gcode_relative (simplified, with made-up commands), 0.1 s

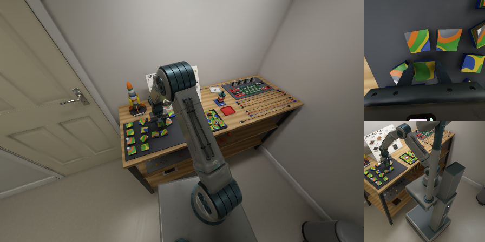R 558 176 53, 0 0 -100, -14 99 0, 44. Base. Camera 0 135 715, 64 -13 -75, -19 -98 0

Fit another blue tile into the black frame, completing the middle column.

G91 G1 X-0.6 Y-5.3 Z5.8 A0.0 B0.0 C-2.8 S34.0
